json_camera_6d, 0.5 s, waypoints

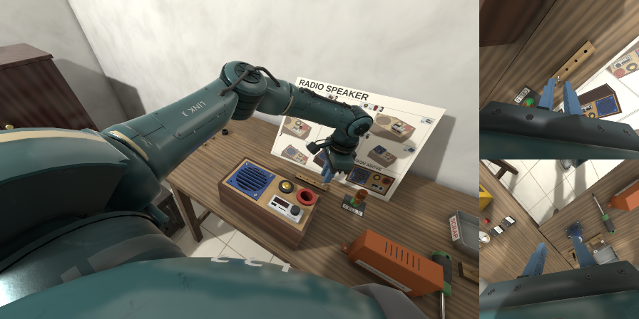R 531 254 110, 0 70 71, -52 -61 60, 49. L 280 54 596, 0 71 70, 8 -70 71, 17. Base. Head 37 45. Camera 1321, 0 -71 -71
{"right": {"position": [0.531, 0.254, 0.110], "rotation": [-0.853, 0.372, -0.365, -0.521, -0.608, 0.599], "gripper": 0.049}, "left": {"position": [0.280, 0.054, 0.596], "rotation": [-0.997, -0.056, 0.060, 0.082, -0.702, 0.707], "gripper": 0.017}, "base": [0.000, 0.000, 0.000], "head": [0.651, 0.786]}

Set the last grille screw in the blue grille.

{"right": {"position": [0.531, 0.254, 0.110], "rotation": [-0.853, 0.372, -0.365, -0.521, -0.608, 0.599], "gripper": 0.049}, "left": {"position": [0.280, 0.080, 0.621], "rotation": [-0.997, -0.057, 0.060, 0.082, -0.702, 0.707], "gripper": 0.017}, "base": [0.000, 0.000, 0.000], "head": [0.650, 0.786]}
